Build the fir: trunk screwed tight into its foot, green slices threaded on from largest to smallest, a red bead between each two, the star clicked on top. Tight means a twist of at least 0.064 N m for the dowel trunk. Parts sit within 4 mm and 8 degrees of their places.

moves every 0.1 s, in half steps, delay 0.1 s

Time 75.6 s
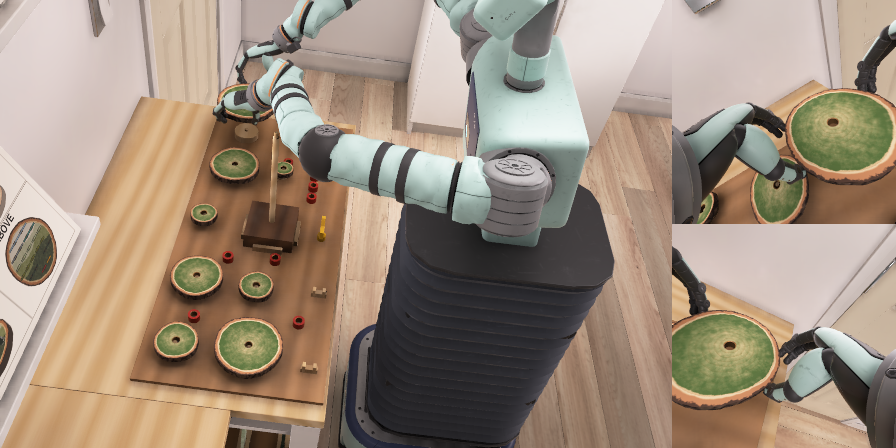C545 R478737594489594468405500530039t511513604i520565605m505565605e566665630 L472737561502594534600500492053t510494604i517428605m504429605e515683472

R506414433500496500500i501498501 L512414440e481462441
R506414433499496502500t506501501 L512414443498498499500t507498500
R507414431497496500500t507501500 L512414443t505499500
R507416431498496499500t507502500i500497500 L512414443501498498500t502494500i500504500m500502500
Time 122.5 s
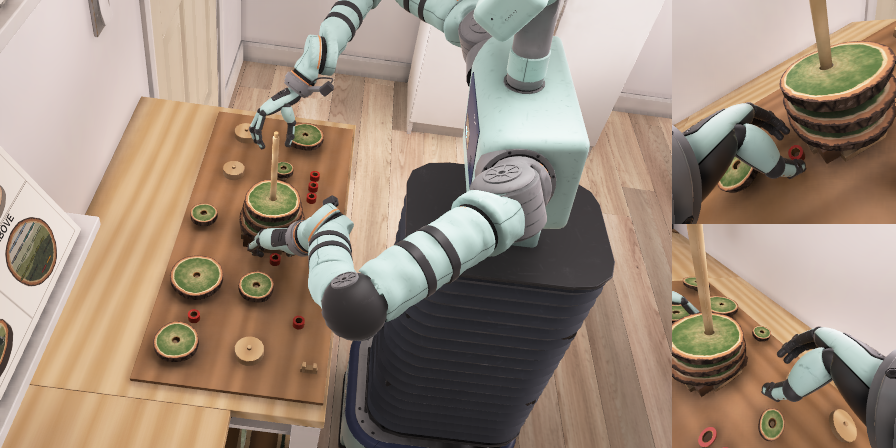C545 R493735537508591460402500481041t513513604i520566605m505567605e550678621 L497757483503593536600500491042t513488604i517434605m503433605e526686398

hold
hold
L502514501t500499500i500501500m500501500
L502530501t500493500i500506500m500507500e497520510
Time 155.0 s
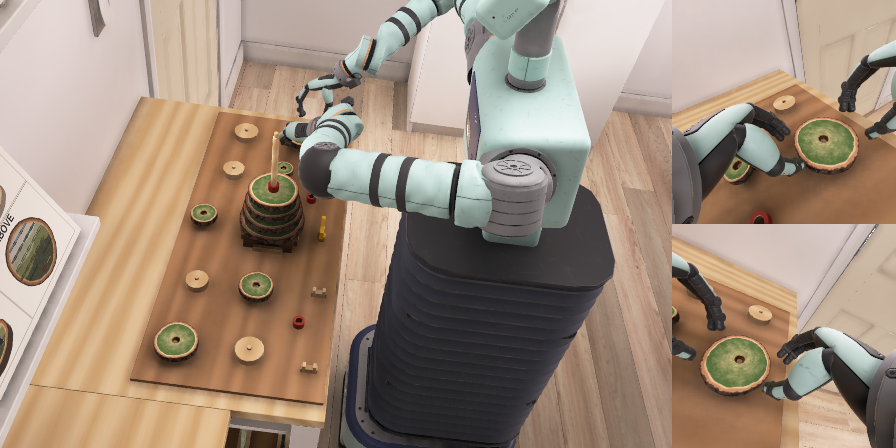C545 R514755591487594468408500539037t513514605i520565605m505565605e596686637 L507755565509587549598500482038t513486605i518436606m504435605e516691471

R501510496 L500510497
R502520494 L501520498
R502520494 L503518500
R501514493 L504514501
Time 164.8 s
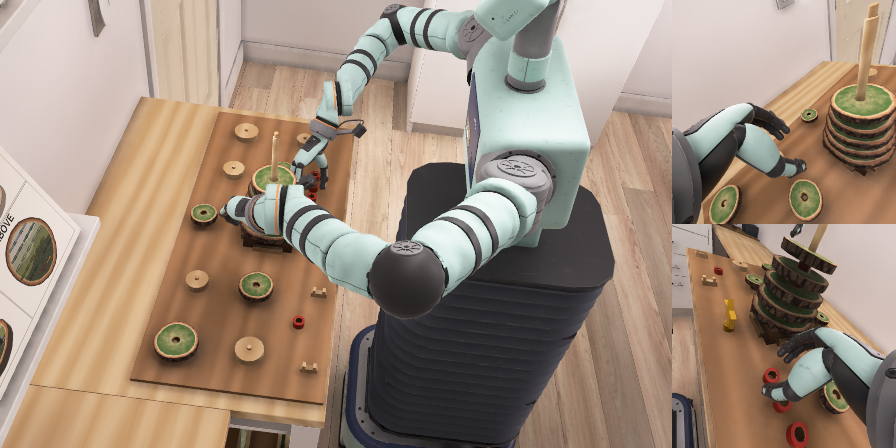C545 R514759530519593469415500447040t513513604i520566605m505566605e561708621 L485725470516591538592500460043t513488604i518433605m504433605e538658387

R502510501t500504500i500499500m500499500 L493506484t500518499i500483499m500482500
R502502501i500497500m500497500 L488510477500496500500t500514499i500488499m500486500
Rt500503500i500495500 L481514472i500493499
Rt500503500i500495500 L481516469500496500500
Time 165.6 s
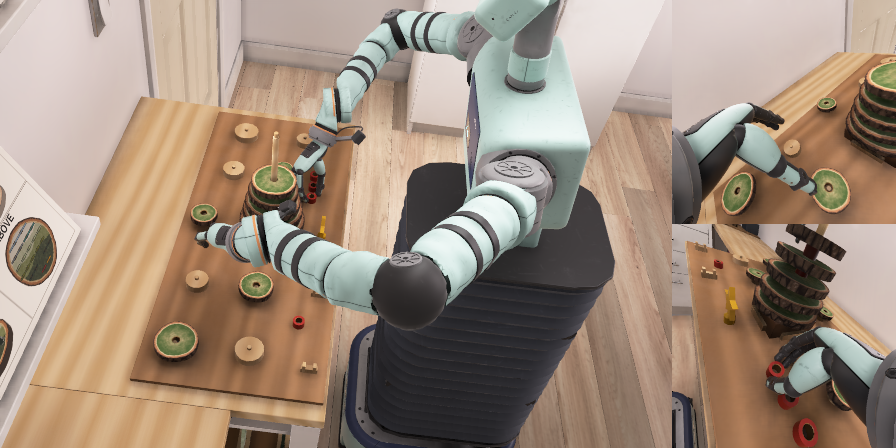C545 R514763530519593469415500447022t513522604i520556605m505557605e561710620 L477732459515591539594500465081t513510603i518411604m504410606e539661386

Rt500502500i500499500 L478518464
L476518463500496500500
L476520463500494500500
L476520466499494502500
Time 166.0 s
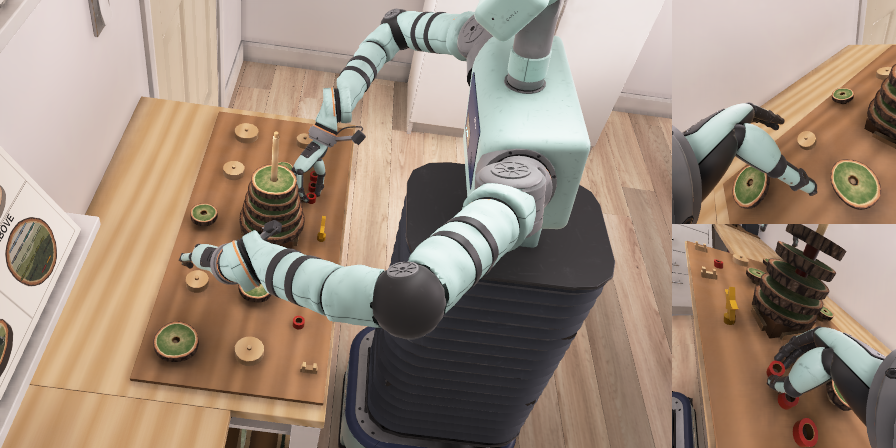C545 R514763530519593469415500447019t513524604i520556605m505556604e561710620 L472737451513591539595500468081t513510603i518411604m504410606e539665385

R501494498i499498500 L476518466499494502500
R501478498 L476518466
R498458499 L476520466500496500500
R489432488500502500500t500502500 L476518463500494500500
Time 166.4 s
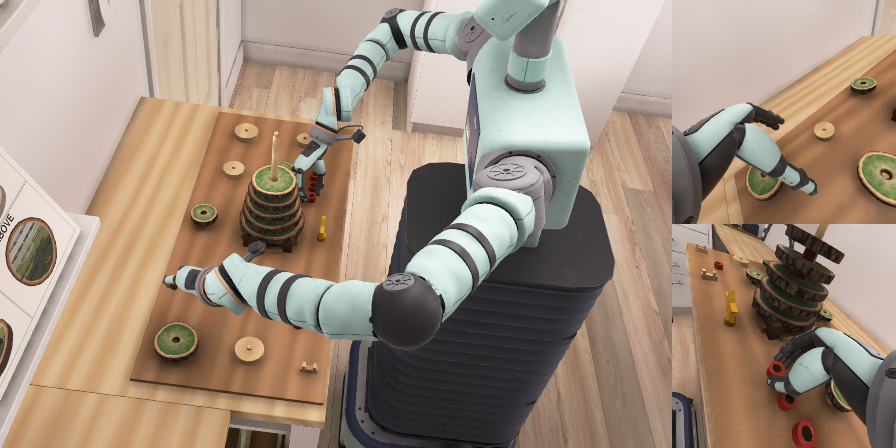C545 R514761530519593469415500447018t513524604i520556605m505555604e561709620 L466742443512591539596500471081t513510603i518411604m504410606e539670384

R481410479500504500500 L476518463499494502500
R476400476501506498500 L480520468
R474396474500506500500m500499500 L481522472500496500500
R474394474500504500500 L481522472500494500500
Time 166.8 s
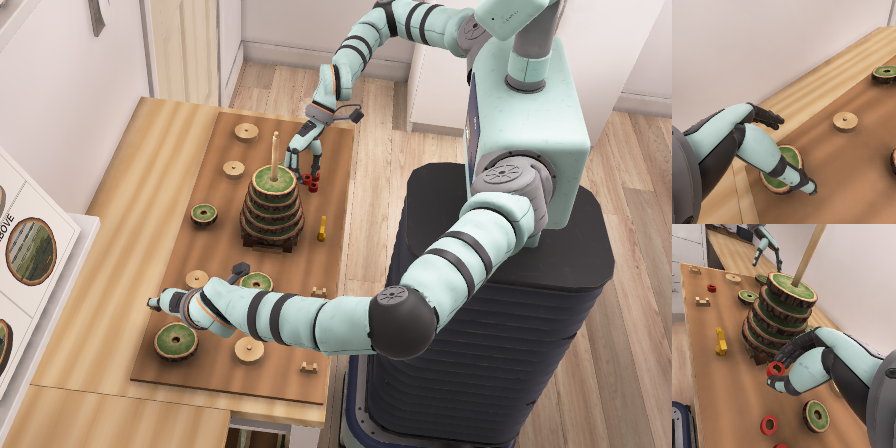C545 R510743526518593469414500450018t512524604i520555605m505555604e553700619 L460747435511591539597500474081t513510603i518411604m504410606e539676384

R474394474500504500500t501503499i500498499 L484520475
R474394474500506500500m500499500 L490518484e490514510
R474394474500506500500 L497516495499498502500e491512508
R473392476498506499500t500502500 L501514498e496514505
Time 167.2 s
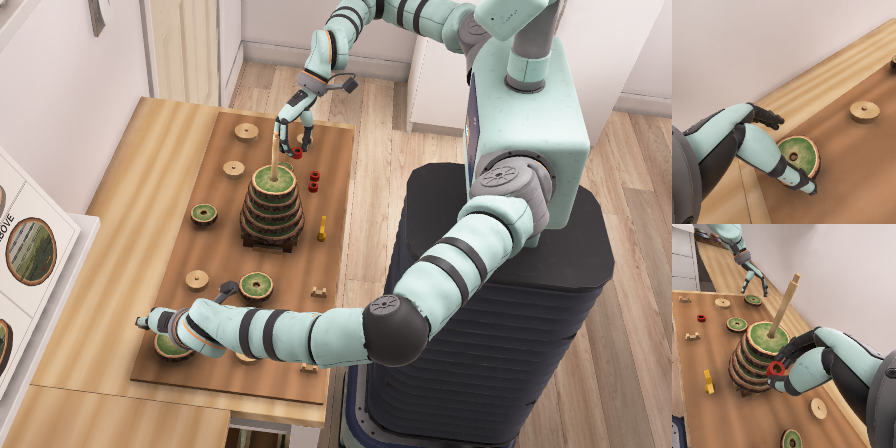C545 R503720520517594469412500453017t513525604i520555605m505555604e544686615 L456752430510591540597499477081t513510603i518411604m504410606e537681386

R474396474497506500500i500497500 L501512498e496514505
R473418470499504502500 L503506500e497510503
R468442469500504500500 L503500503e497506503
R472464475i500498500 Le497500503
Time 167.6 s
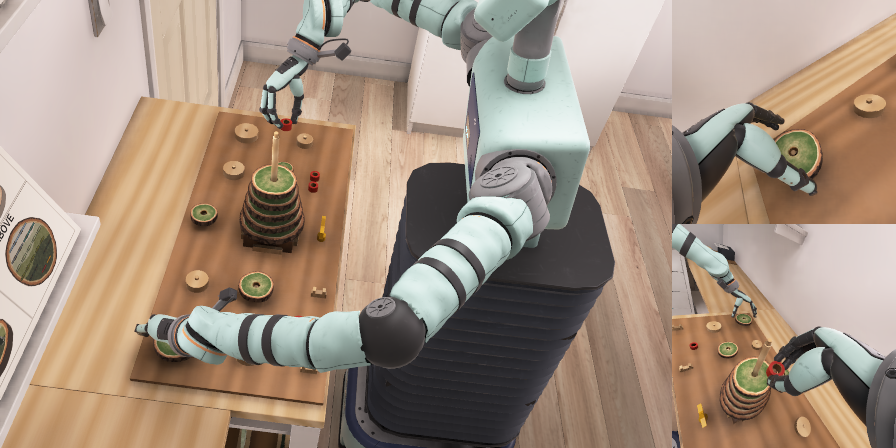C545 R497699514516593468410500457017t513524604i520555605m505554604e536673608 L456755429509591539597500478081t513510603i518411604m504410606e537683386

R481480482499502502500
R487490487t500502500
R490496490499502502500t500501500i500499500
R494498495m500500501
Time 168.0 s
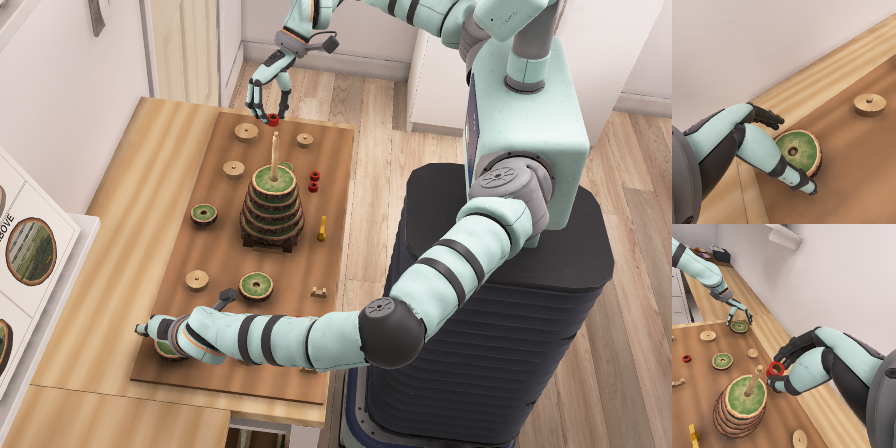C545 R491694509515593467409500458017t512524605i520555605m505554604e532670602 L456755429509591539597500478081t513510603i518411604m504410606e537683386

R497496497 L502496501
hold
Rt501501500
hold
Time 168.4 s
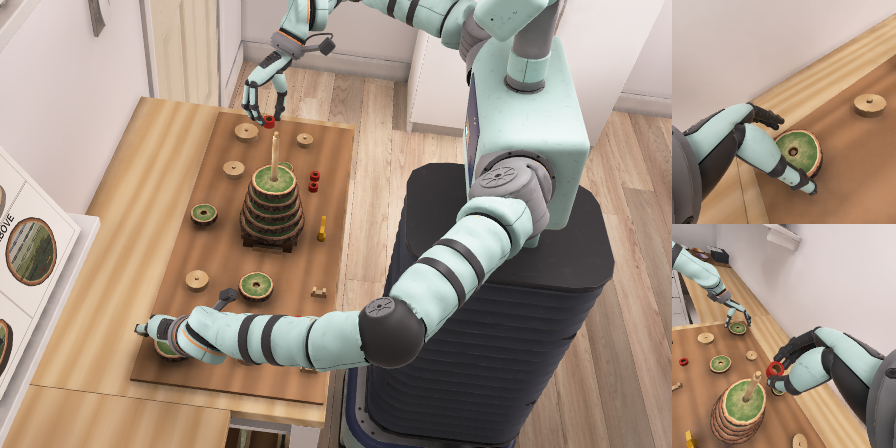C545 R490694508515593467409500459018t512524605i520555606m505554605e531670600 L456755429509591539597500478081t513510603i518411604m504410606e537683386

hold
hold
hold
R503498503m500501500 L502494504
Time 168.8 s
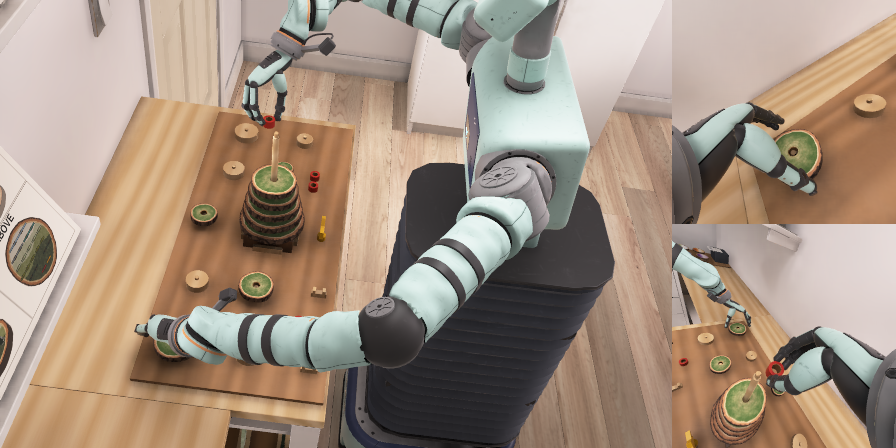C545 R490694508515593467409500459018t513524605i520555606m505554605e531670600 L456755429509591539597500478081t513510603i518411604m504410606e537683386

R505498504
hold
hold
hold
R508496496503500500500 L503504500
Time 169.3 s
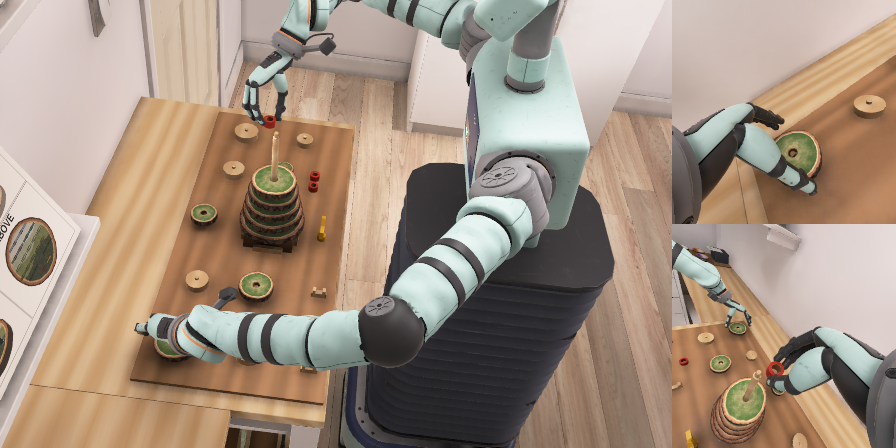C545 R490694508515593467409500459018t513524605i520555606m505555605e532670601 L456755430509591539597500478081t513510603i518411604m504410606e537682386

R513496490 L503512500
R518498487503500500500 L504514501
R517500488504500498500 L504512501
R512500494 L503506500
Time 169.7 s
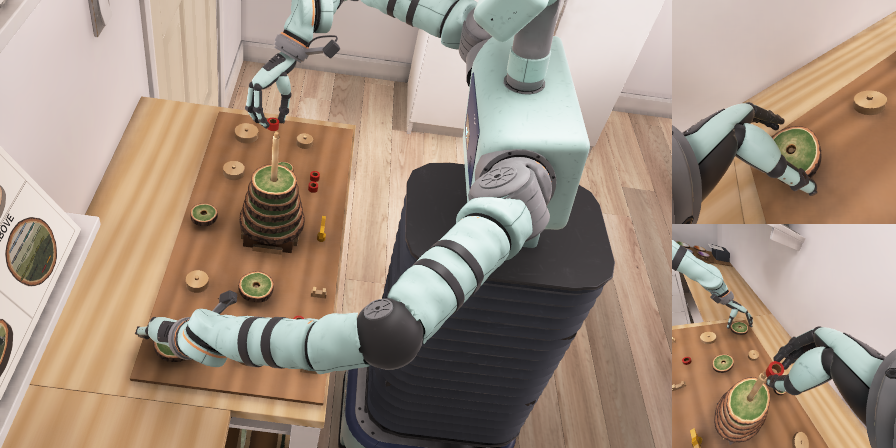C545 R492694506515594469409501459018t513524605i520555606m505555605e531669599 L456758430509591539597500478081t513510603i518411604m504410606e537684386

R507502498 L502502501
R506508499
R504516501 L503498503
R503522503 L503498503
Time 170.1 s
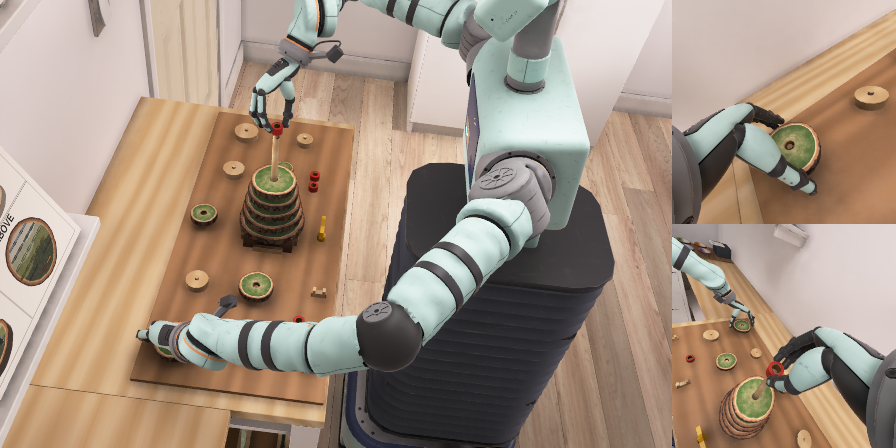C545 R494696505516594470409502459018t513524605i520555606m505555605e530669598 L456759429509591539597500478081t513510603i518411604m504410606e537686387

R502526501
R502538501
R503550503
R503568503
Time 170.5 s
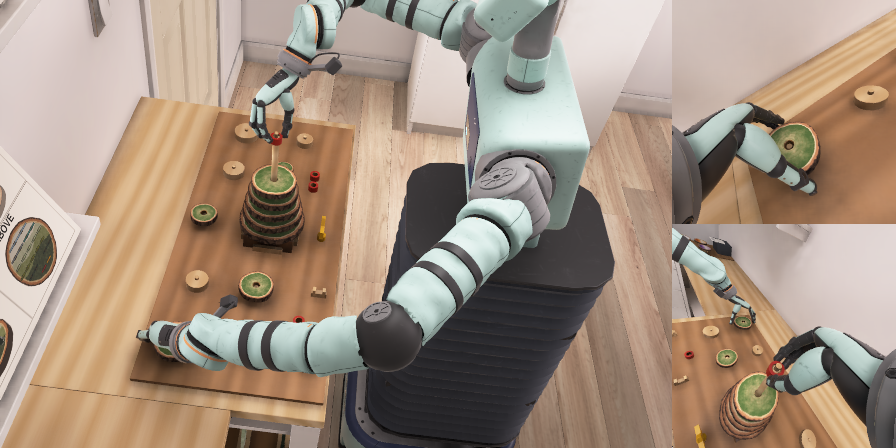C545 R494703505516594470409502459018t513524605i520555606m505555605e530673598 L456760429509591539597500478081t513510603i518411604m504410606e537686387

R503580503
R503572503
R503556503
R503536503
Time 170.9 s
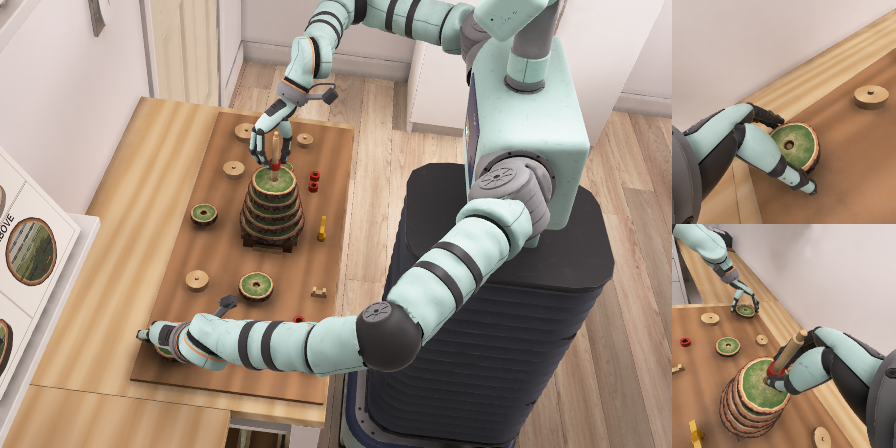C545 R494719505516594470409502459018t513524605i520555606m505555605e531684599 L456760429509591539597500478081t513510603i518411604m504410606e537686387

R502518501
R502506501
hold
hold
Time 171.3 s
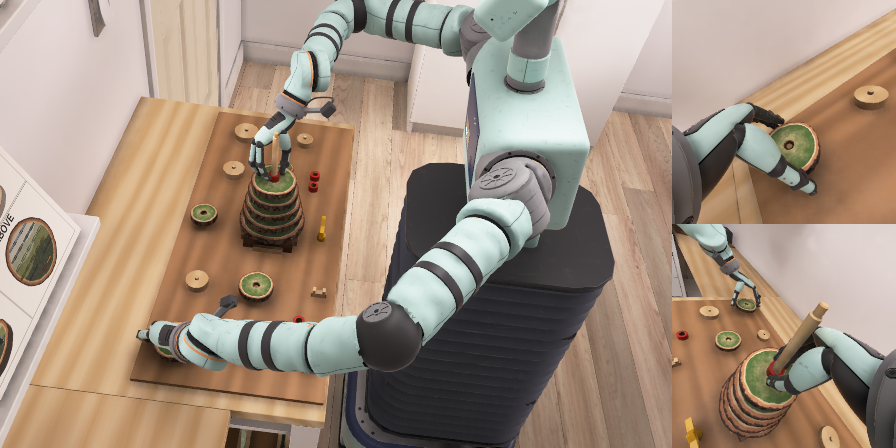C545 R494725505516594470409502459018t513524605i521555606m505555605e532688599 L456760429509591539597500478081t513510603i518411604m504410606e537686387

hold
R503496503t500500499i500499500 Lt500492501i499505501m500505499
Rt500501500i500500501
Rt500499500i500501500m500501500 Li500505501m500504500
Rt500498500i500502499m500502500 Li500498499
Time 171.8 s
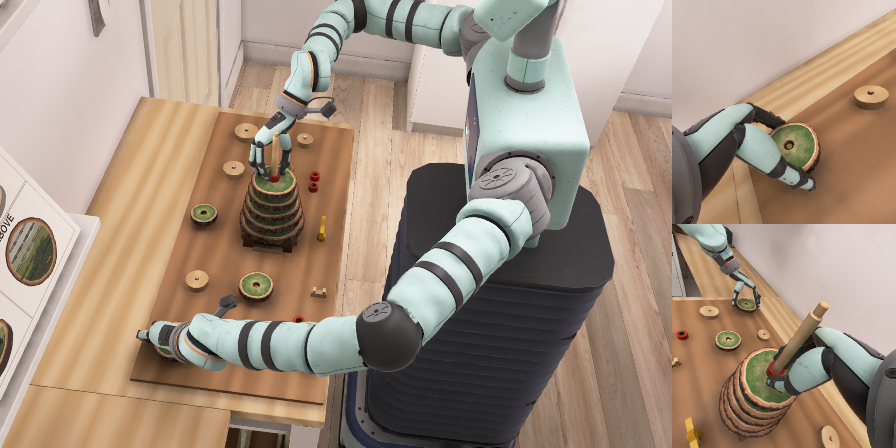C545 R494725505516594470409502459019t513524604i521556606m505555605e532688599 L456760429509591539597500478078t513505604i518416606m504414605e537686387

Rt500497500i500503499m500503500 Lt500494502i500499500m500501501
Rt500496500i500504500m500504500 Lm500501500
Rt500491500i500508500m500508500 Lt500493501i500501500m500502500
R502496501 Lt500495501i500503501
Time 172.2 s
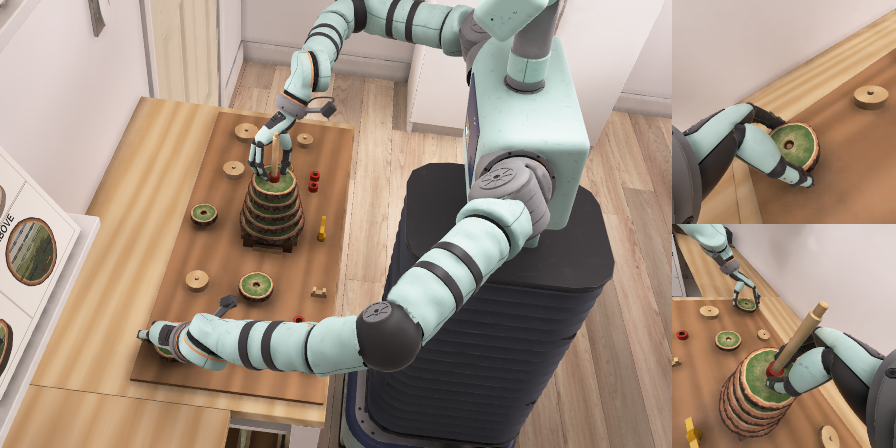C545 R494725505516594470409502459024t513521605i521558605m505558605e532688599 L456760429509591539597500478076t513504605i518415606m504415606e537686387

Lt500496500
hold
Rt500499500i499500500
hold
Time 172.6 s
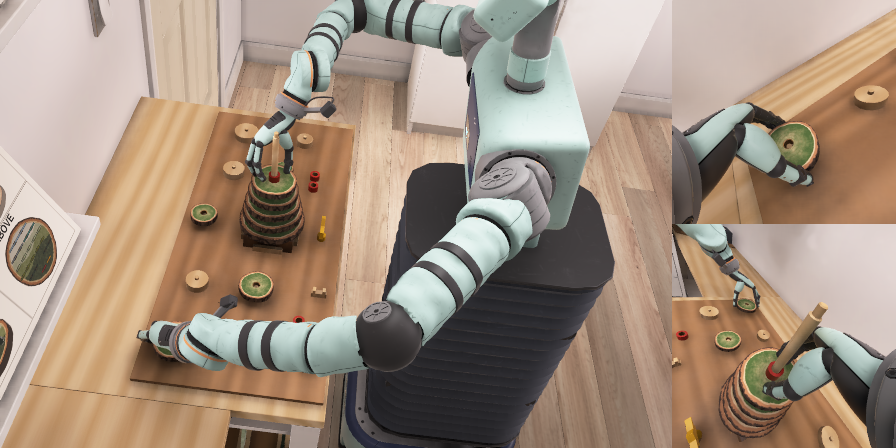C545 R494725505516594470409502459038t513514605i521565605m505565605e532688599 L456760429509591539597500478075t513503605i518415606m504416605e537686387

hold
hold
R501494506
R498492512
R496490515
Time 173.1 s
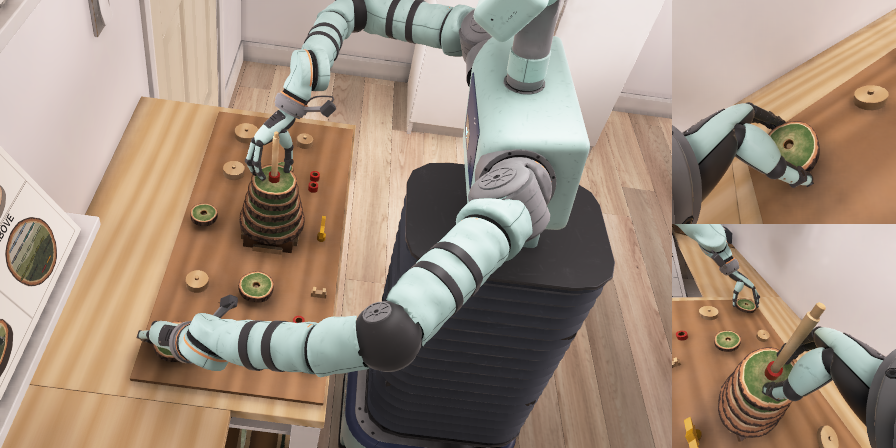C545 R493724506516594470409502459038t513513605i520565605m505565605e532688599 L456760429509591539597500478074t513503604i518415606m504416605e537686387

R493490518
R494492523
R495496532
R493496541
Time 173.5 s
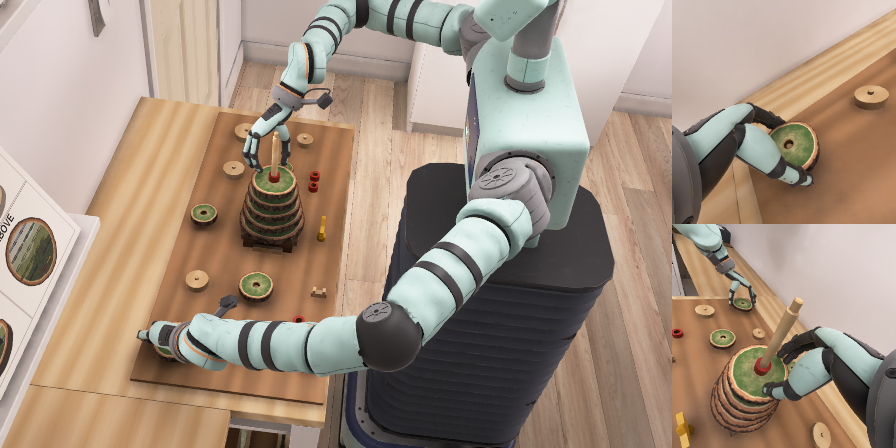C545 R492723510516594470409502459038t513513605i520565605m505565605e533686602 L456760429509591539597500478074t513503604i518415606m504416605e537686387

R493496543500498500500
R500504544
R510514544499498502500
R516520547499496502500 L503486503
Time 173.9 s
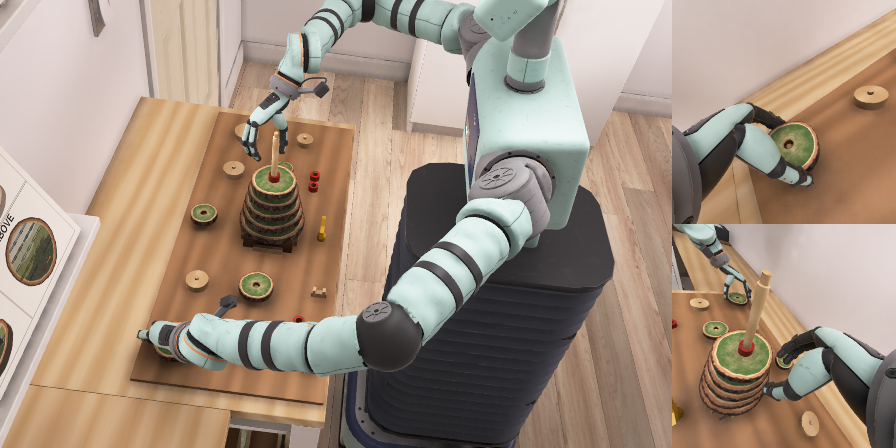C545 R491724519516594470409502458038t513513605i520565605m505565605e538686608 L456760429509591539597500478074t513503604i518415606m504416605e537686387

R518522548500496500500 L503468505
R522524543500496500500 L509450520502502501500
R525528539498494499500 L520436545500506500500
R528530538498494499500 L528424561500510500500
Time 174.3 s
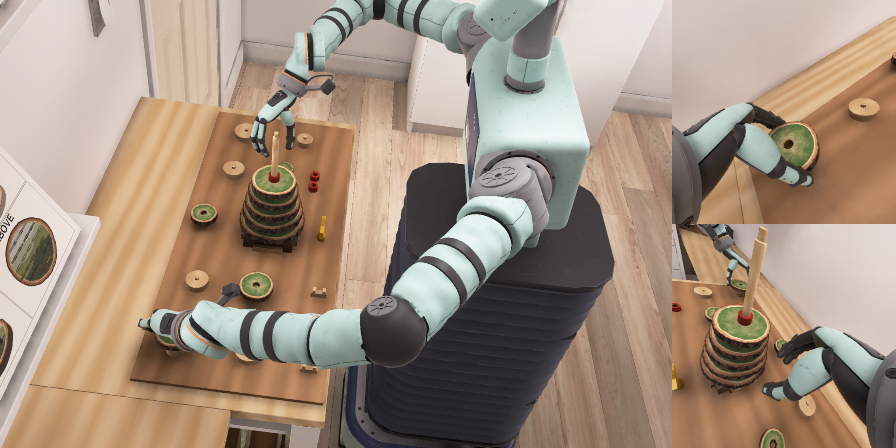C545 R494729528516594470410501456038t513513605i520565605m505565605e545688616 L457754431509591540597500477074t513503604i518415606m504416605e537682386

R528530538500496500500 L530418568500510500500e495436506
R529530531500496500500 L532418569500510500500
R533534519500496500500 L532416569501510498500
R537536515500496500500 L530416571501512498500
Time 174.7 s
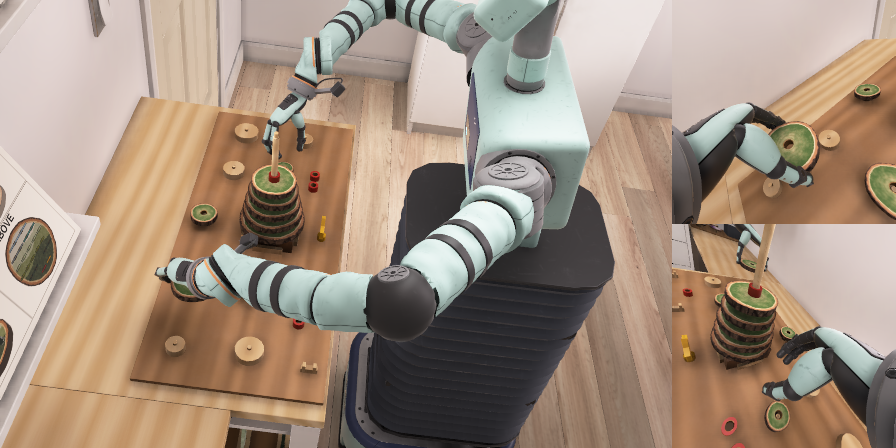C545 R501737536518594470412501452038t513513605i520565605m505565605e553691622 L464735447512591539595501470074t513503604i518415606m504416605e537668386

R538536513500496500500 L530418571500512500500
R537536509498496499500 L532418572500510500500
R535536508498496499500 L533418570500510500500
R533536506499496502500 L532418569501512498500t501496501i499503501
